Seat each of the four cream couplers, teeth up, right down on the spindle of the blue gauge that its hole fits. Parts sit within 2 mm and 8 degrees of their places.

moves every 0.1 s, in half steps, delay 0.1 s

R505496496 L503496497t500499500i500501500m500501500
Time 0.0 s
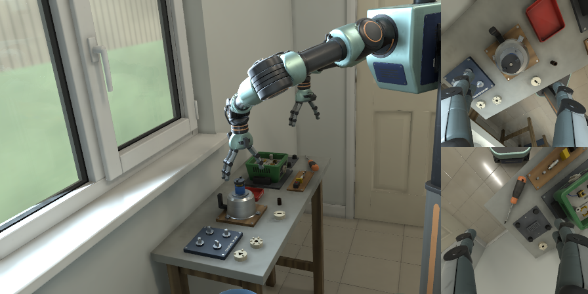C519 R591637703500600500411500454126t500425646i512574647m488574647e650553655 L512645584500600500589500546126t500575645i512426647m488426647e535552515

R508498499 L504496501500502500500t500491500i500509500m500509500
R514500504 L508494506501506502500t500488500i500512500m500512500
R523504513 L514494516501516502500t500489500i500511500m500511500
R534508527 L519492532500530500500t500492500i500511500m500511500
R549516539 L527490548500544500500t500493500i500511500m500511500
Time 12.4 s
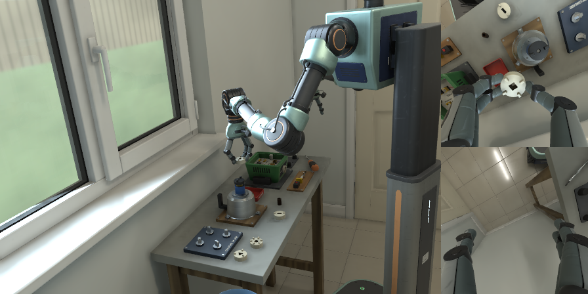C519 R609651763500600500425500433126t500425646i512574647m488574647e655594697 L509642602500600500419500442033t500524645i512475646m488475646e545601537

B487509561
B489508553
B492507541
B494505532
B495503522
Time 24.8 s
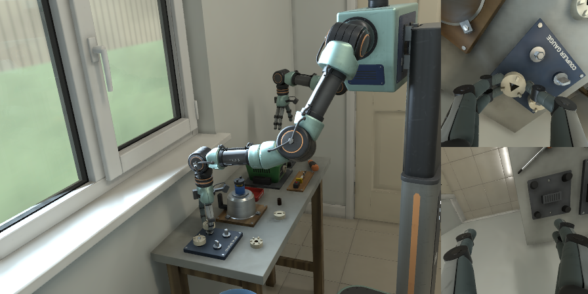C519 R572651744500600500443500418126t500425646i512574647m488574647e630594689 L478678554499600500525500403032t500524644i512475646m488475646e552604525

L502510499
L502512499
L504516499
L502516499
L502518499
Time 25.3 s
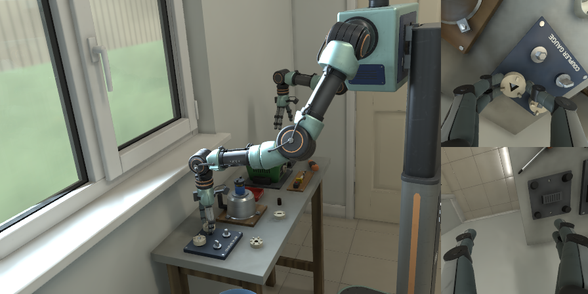C519 R572651744500600500443500418126t500425646i512574647m488574647e630594689 L478680554499600500524500403032t500524644i512475646m488475646e552604527

L504520499
L504522499
L502522499
L502522499502500499500
L504524499
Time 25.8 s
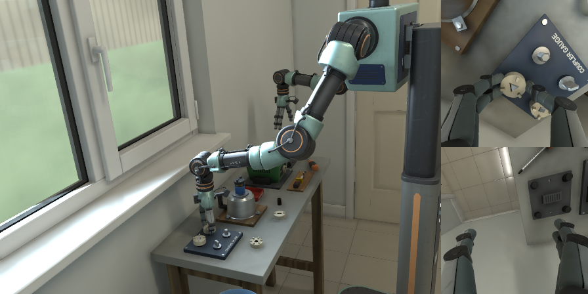C519 R572651744500600500443500418126t500425646i512574647m488574647e629594689 L478683554499600500524500403032t500524644i512475646m488475646e551604528

L503526497
L499500498
L501500497
hold
hold
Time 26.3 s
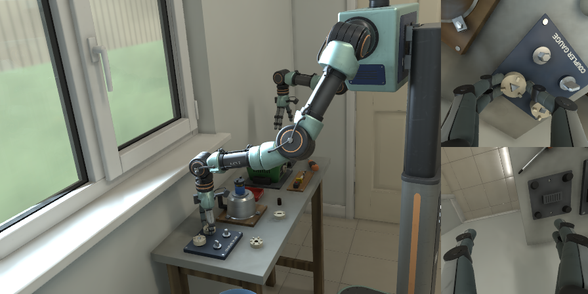C519 R572651744500600500443500418126t500425646i512574647m488574647e629594689 L478683554499600501524501403032t500525644i512476646m488476646e551604528

hold
hold
L504500499t500479492i500517495m500517495
L504498499t500494498i500505499m500505499
L503496497t500501500i500499500m500499500
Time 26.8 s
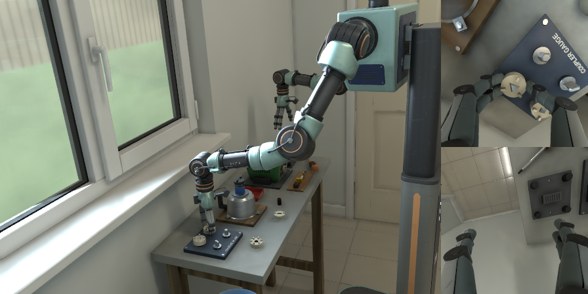C519 R572651744500600500443500418126t500425646i512574647m488574647e630594689 L478683554499600501524501403032t500525644i512475646m488475646e552604527

L503492497t500502500i500498500m500498500
L503488497t500503500i500497500m500497500
L506480498t500504500i500496500m500496500
L511470496t500508501i500491500m500492500
L516460492500502500500i500493500m500492500
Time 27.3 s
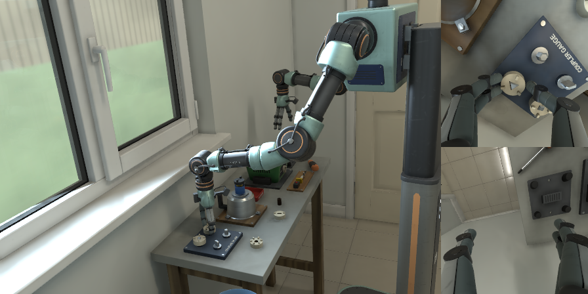C519 R572651744500600500443500418126t500425646i512574647m488574647e630594689 L479680554499600501524501403041t500529644i512471646m488471646e552604526

L530456484500506500500t500505501m500495500
L547458476499512498500
L565470468499518498500
L578484463499520498500t500501500
L589498458499524498500
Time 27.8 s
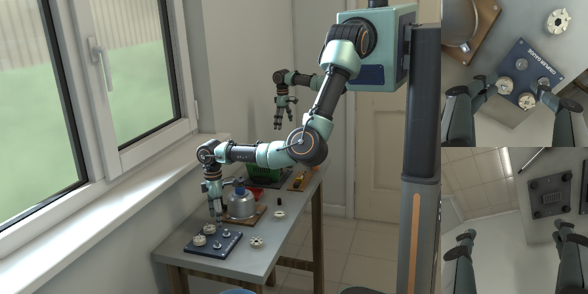C519 R572651744500600500443500418126t500425646i512574647m488574647e630594689 L488671549499600500516500401054t500536646i512465646m488464646e559602511

L589506458499524498500
L585514459499524498500
L577518464500520500500
L558518472502514499500
L542516480502510499500
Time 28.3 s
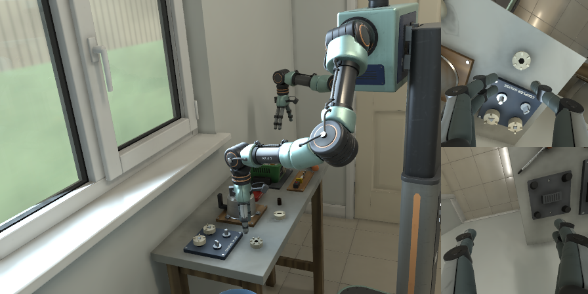C519 R572651744500600500443500418126t500425646i512574647m488574647e630594689 L513674538500600499494499400055t500536645i512465646m488464646e572591489

L525514487
L513508494500502500500
hold
hold
hold
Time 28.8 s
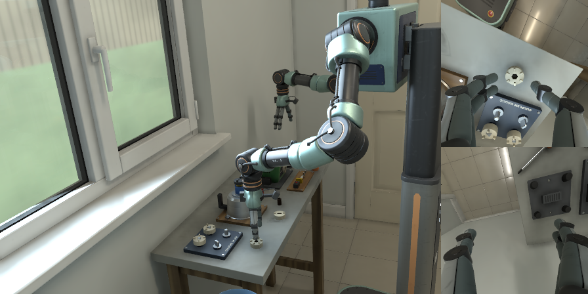C519 R572651744500600500443500418126t500425646i512574647m488574647e629594689 L517676536500600500490500400055t500536645i512465646m488464646e574590487

L501512497
L503526497
L503536497
L503542497t500496500i500504500m500504500
L501540497t500488500i500512500m500512500
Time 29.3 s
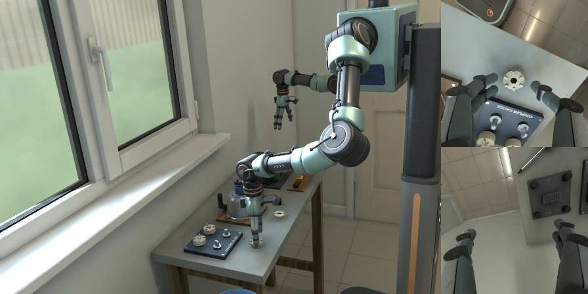C519 R572651744500600500443500418126t500425646i512574647m488574647e629594689 L517683535500600500490500400055t500536645i512465646m488464646e576594490

L502530499t500488500
L502514499t500493500i500511500m500511500
Lt500492498i500505499m500506499
Lt500480493i500512496m500513496
Lt500470486i500520492m500521492
Lm500522492
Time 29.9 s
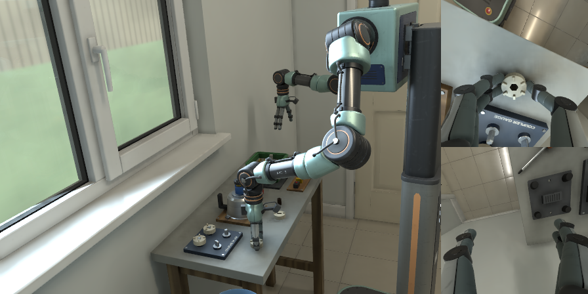C519 R572651744500600500443500418126t500425646i512574647m488574647e629594689 L517688535500600500490500400034t500526645i512476646m488474646e578598494

Lt500470487i500522492m500524492
hold
L502494499i500523492
L498484501
L489470506499498498500
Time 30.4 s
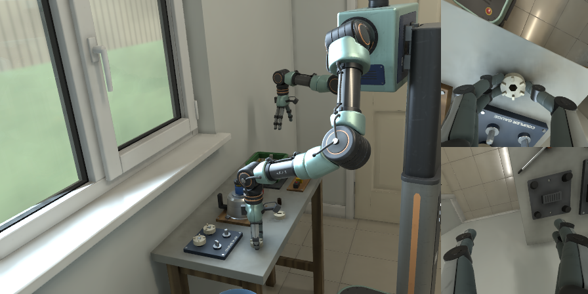C519 R572651744500600500443500418126t500425646i512574647m488574647e629594689 L517687535500600500490500400033t500524644i512476646m488474646e578598493

L480458511499494498500
L463452521500486500500
L444452529498480501500
L432464537500476500500
L431478540500476500500
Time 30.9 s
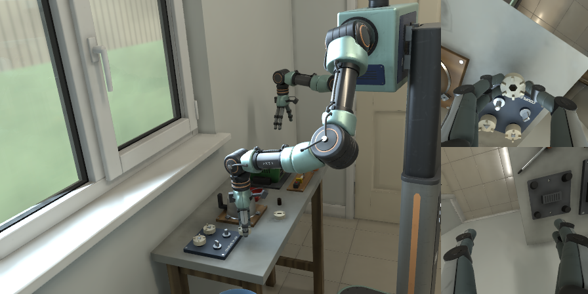C519 R572651744500600500443500418126t500425646i512574647m488574647e629594689 L507677540501600499502499400033t500524644i512476646m488474646e571597495

L439488533500478500500
L454494526501484502500
L473498515501490502500
L487500506
L496504501
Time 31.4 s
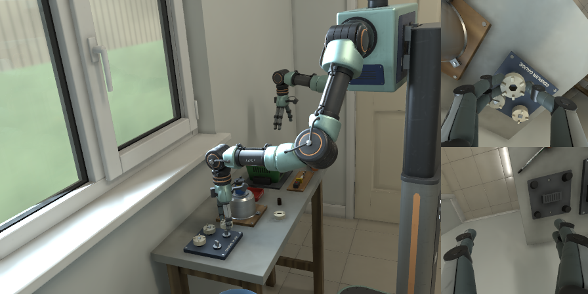C519 R572651744500600500443500418126t500425646i512574647m488574647e630594689 L494675548501600500517500401033t500524644i512476646m488474646e562602508

L500506500
L500504500
L502502499
L502502499
hold
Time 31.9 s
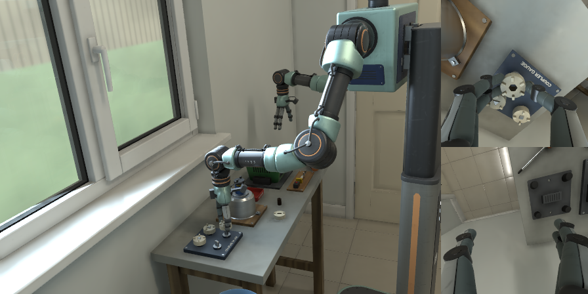C519 R572651744500600500443500418126t500425646i512574647m488574647e630594689 L493676548500600500517500401033t500524644i512476646m488474646e562603510

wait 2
L503500497
L503502495501498502500
L503504495
L503504497
L502506499
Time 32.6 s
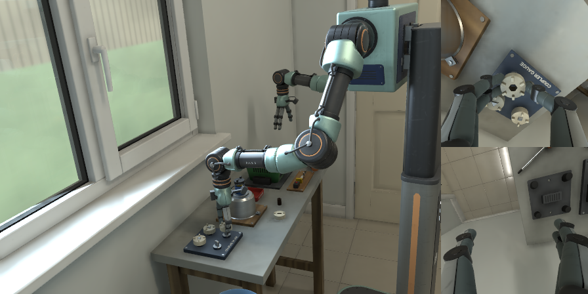C519 R572651744500600500443500418126t500425646i512574647m488574647e630594689 L493677547500600500518500402033t500524644i512476646m488474646e562603510

L503508501
L501510502
L502512499
L504512499
L504514499500500500500t500472488m500525491
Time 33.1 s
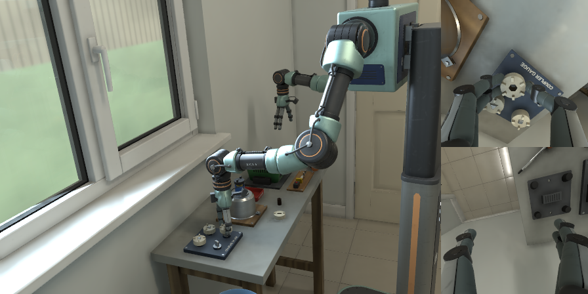C519 R572651744500600500443500418126t500425646i512574647m488574647e630594689 L493680547499600500518500402033t500524644i512476646m488474646e563604511

L504518499
L503520497
L503520497
L503522497
L503522497
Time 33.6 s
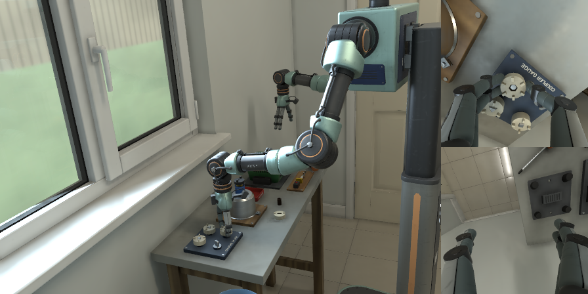C519 R572651744500600500443500418126t500425646i512574647m488574647e629594689 L493682547499600500518501402033t500525644i512476646m488474646e563604512

L503522497
L504524499t500471487m500524492
L503528497
L499500498
L501500497
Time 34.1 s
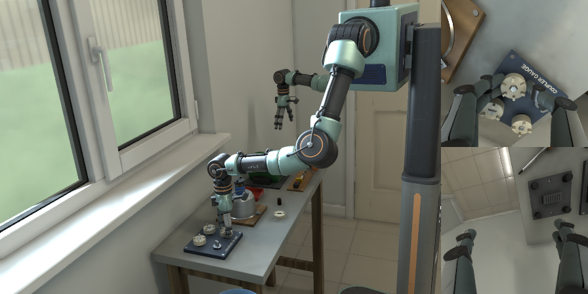C519 R573651744500600500443500418126t500425646i512574647m488574647e629594689 L493683547498600500517501402032t500525644i512476645m488475645e563605514

hold
hold
L501502497
hold
L503502497t500480493i500515496m500516496
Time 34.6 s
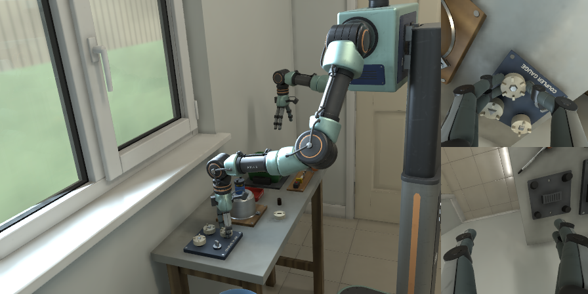C519 R572651744500600500443500418126t500425646i512574647m488574647e630594689 L493683547499600500518501402033t500525644i512476646m488474646e563605513

L503500497t500495499i500504499m500504499
L503496497t500501500i500499500m500499500
L503494497t500502500i500498500m500498500
L504492499t500503500i500497500m500497500
L504486499t500505500i500495500m500496500
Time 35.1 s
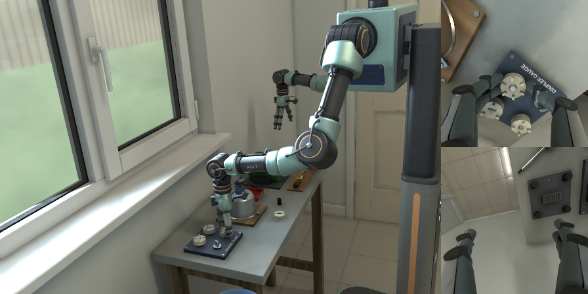C519 R572651744500600500443500418126t500425646i512574647m488574647e630594689 L493682547499600500518501402037t500527645i512474646m488472646e563605512

L508480499t500508500i500492500m500492500
L516470503500502500500m500494500
L527464506500506500500t500505501
L546462510500514500500
L564468517500520500500
